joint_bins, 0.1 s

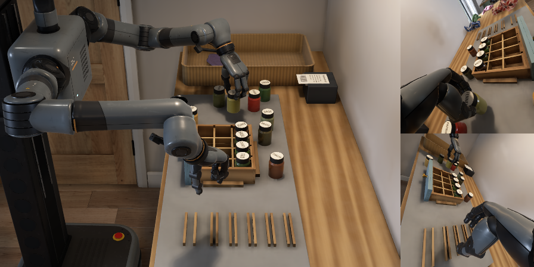R joints 61 101 -62 94 131 -61 -50, 546 -438 184, 1 -1 -100, 63 77 0, 49, tips 17 14 124, 27 79 125, 6 79 125, -13 40 67. L joints 41 49 -30 107 67 -73 -1, 610 134 126, 1 -1 -100, -66 75 -1, 32, tips 16 -22 123, 26 -70 125, 6 -70 124, -13 -40 59. Torso joints 589. Camera 599 -1515 1034, -5 84 -55, 100 5 -2

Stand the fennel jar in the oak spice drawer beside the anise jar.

128 128 128 128 128 128 128 130 128 128 128 128 128 128 128 128 128 128 128 128 133 123 123 132 121 125 140 44 128 128 128 128 128 128 128 128 128 128 128 128 128
